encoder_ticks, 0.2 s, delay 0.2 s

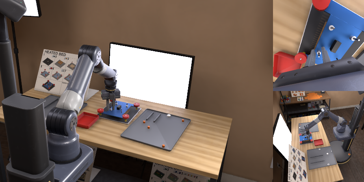R joints -4 58 63 0 58 -36, 624 38 45, 0 0 -100, 64 -77 0, 23. Torso joints 499. Base. Camera -966 -744 976, 85 33 -42, 37 -93 3
2005,2711,2769,2048,2713,1641,23,499,0,0,2048

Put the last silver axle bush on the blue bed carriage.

1990,2655,2795,2048,2743,1676,23,499,0,0,2048
